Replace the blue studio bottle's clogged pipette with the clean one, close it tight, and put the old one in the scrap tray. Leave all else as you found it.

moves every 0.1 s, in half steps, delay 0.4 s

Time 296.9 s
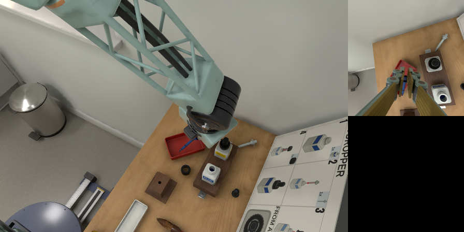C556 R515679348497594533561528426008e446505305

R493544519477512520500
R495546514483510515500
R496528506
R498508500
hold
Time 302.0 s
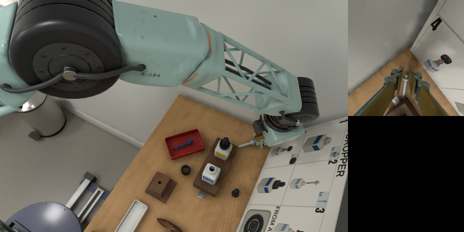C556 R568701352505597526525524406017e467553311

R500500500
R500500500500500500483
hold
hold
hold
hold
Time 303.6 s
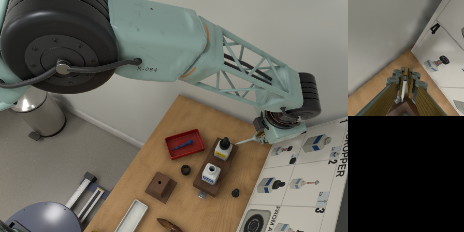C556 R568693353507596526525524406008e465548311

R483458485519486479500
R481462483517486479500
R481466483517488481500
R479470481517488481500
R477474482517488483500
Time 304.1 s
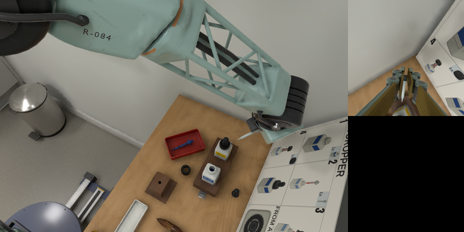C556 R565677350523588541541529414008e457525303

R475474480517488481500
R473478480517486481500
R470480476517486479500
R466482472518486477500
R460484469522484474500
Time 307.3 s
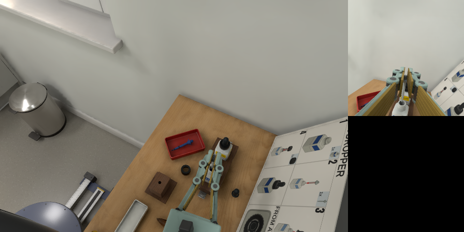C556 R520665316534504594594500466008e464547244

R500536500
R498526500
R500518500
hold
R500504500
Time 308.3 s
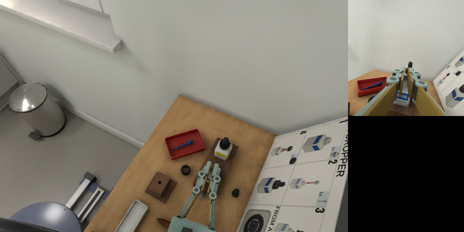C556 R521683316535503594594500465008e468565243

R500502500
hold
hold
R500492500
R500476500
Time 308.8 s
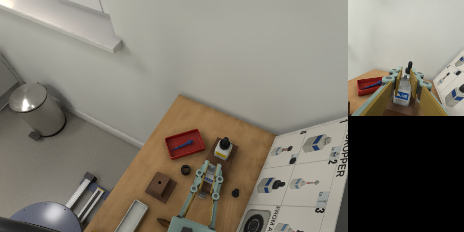C556 R521683316535504594594500465023e468564243

R506468500494500502511
R518472495484500507500
R525482490475500512500
R525490490467500512500
R526496492461500515500
R526498492459500515500
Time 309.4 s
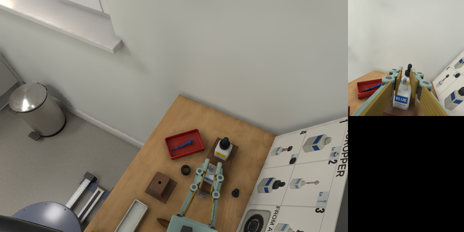C556 R522678316535507593594500465024e466555244

R525500490459500515500
R525500490459502517500
R525502490459502517500
R525504490457502515500
R526506492457502515500
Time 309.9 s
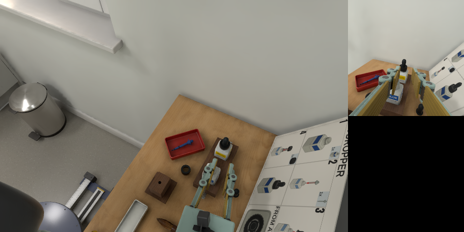C556 R528677314532537587594501465034e459533250

R524508492457502515500
R522514492459502515500
R522516494459502515500
R518520497459502513500
R514522497459502513500
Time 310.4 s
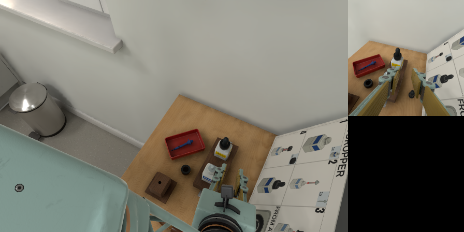C556 R534678311526565571593502464034e455520260

R510522497461502513500
R508522497463502513500
R506524498463502513500
R504526498463502513500
R502528500463500513500
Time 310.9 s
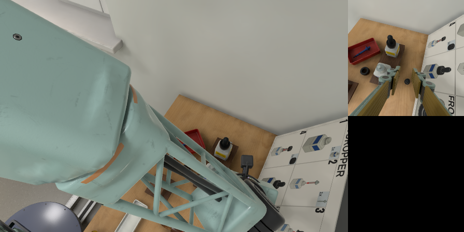C556 R539682309516588545593502463034e454515274

R500534500463500513500
R500538498465502510500
R500530498476502508500
R498514500488500503500
hold
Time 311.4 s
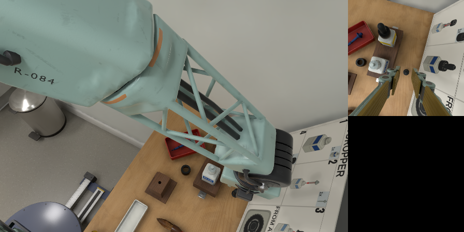C556 R542689308504599514592501462034e457521292

hold
R500520498
R500536498
R500542500
R498534500
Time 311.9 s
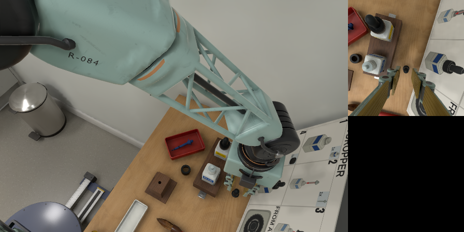C556 R542693308500600501592500461034e459526298

R498524500
R500520500
R500510500
hold
hold
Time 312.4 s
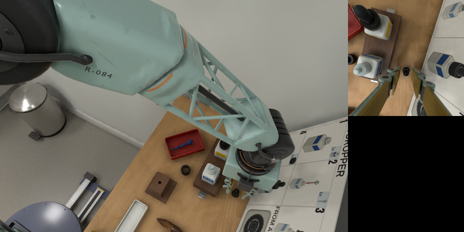C556 R541702308499600500592501461034e461532298

R500498500500500500476
R500500500
hold
hold
hold
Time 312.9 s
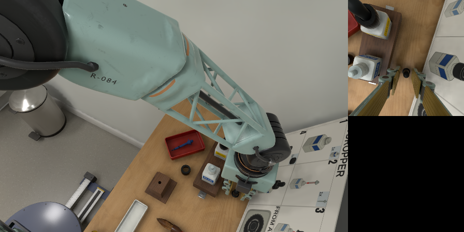C556 R541704308500600500592500461034e462533298

hold
R500498500500500500493
R500488500
R500474500500498500500
R498456500500488500500
R494444502500478500500
R490440507500470502500
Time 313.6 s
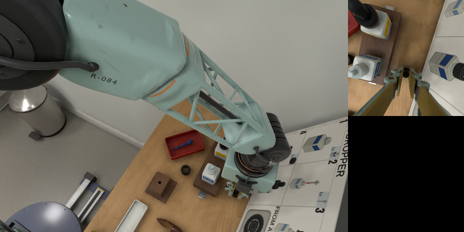C556 R541704308500600500592500461015e462533298

R487444509500466502500
R483452511498464502500
R477454516498464502500
R473456520500464502500
R469460520500462502500
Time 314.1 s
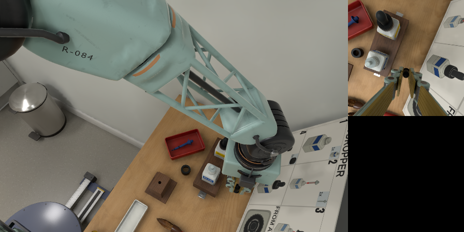C556 R540692308501600500597499475015e457523298

R467462520500464502500
R465466520500464504500
R465466522500464504500
R465466522500466504500
R466466524500472502500
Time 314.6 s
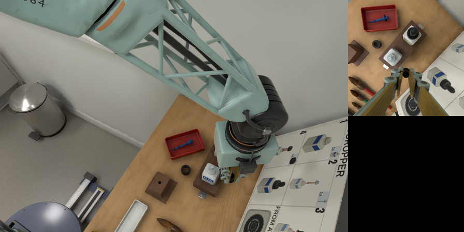C556 R533679313501600500599499513015e449509301

R469468520500478502500
R481480511500488502500
R492492505
hold
R500502500500500502500
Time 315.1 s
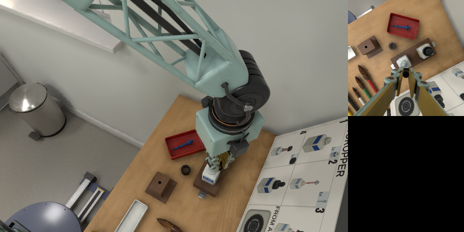C556 R524669319501600500591499542015e441499305

R500504500
R500522500
R500540502
R500548502
R500540502
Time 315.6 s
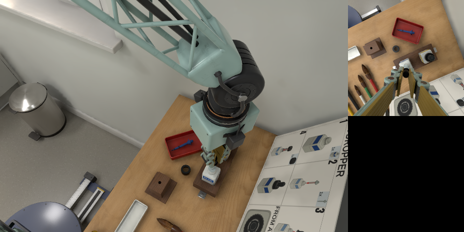C556 R522668320500600500589500545015e441499305

R498528500
R500520500
R500510500
hold
hold
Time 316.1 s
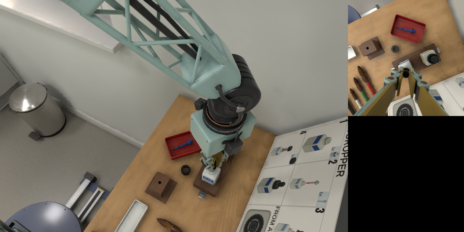C556 R522677321499600500589501545015e445504306

R500500500500500500516
hold
hold
hold
R500492500
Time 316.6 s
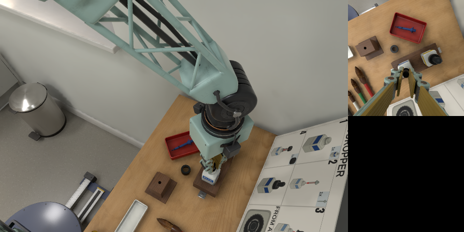C556 R522679321500600500589500545015e446506306

R500480500
R500464500
R500456500
R490460503500496500518
R475472510500488500500
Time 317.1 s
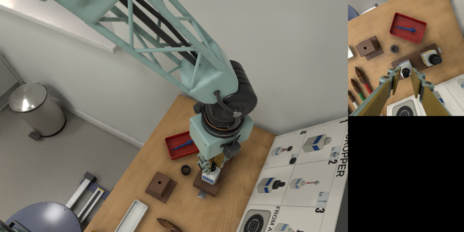C556 R522679321500600500589500545032e445505306

R461486517500480502500
R451498519500470502500
R451510517500464500500
R449520518498462500500
R459534515498462502500
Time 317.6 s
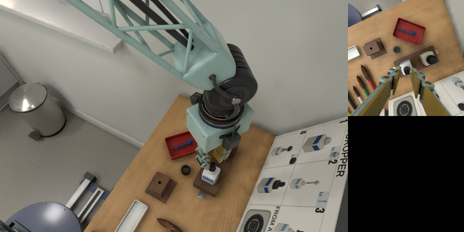C556 R518669322501600500586499551038e439497306

R469544512500462504500
R476550508500462502500
R482554505500464502500
R488556507500464500500
R492556503500464500500
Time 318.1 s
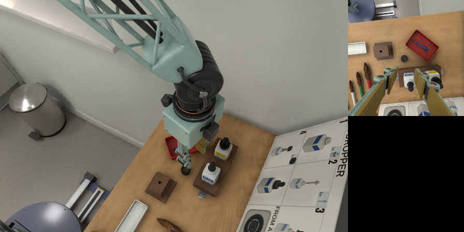C556 R506674327501600500564500577050e437496311

R494556502502466500500
R496556500502472500500
R498544500500482500500
R498520500
hold
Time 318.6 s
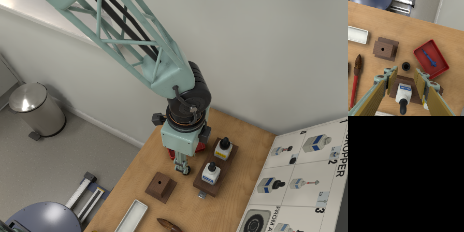C556 R503688328500600499537501593050e442503313

hold
hold
hold
R502498500
hold
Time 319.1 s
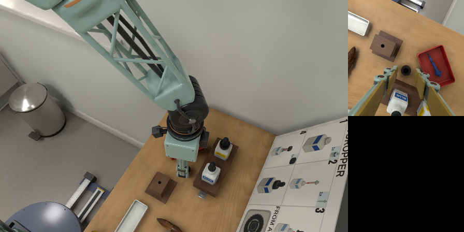C556 R502696328500600500524500597050e446509314

hold
hold
R500516500
R500532500
R502538502
R500530500
